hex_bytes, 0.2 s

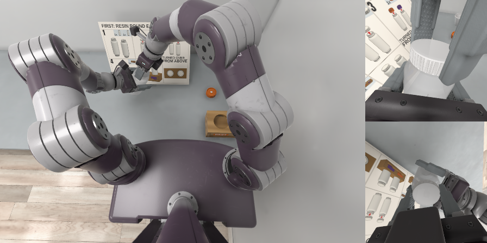R -163 537 439, -47 88 6, -44 -17 -88, 54. L -170 607 456, 68 55 49, 41 27 -87, 71. Base. Head 2 68. Camera 769, 0 93 37, 100 0 0

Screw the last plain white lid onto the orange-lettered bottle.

801805802802802A3986F8067FE7FE8527F67DC596800800800800800
